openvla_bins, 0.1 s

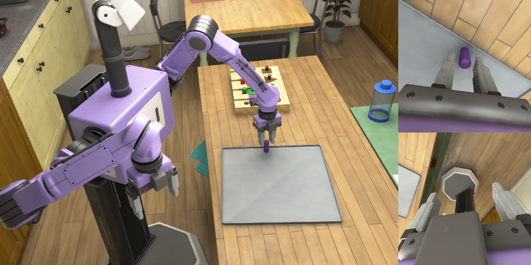R -105 167 999, 8 78 62, -77 44 -46, 94. L 259 33 1578, 8 78 62, 94 -26 21, 33. Base. Camera 1082, -8 -78 -62

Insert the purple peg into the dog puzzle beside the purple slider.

128 128 128 128 128 128 255 128 128 128 128 128 128 0 128 128 128
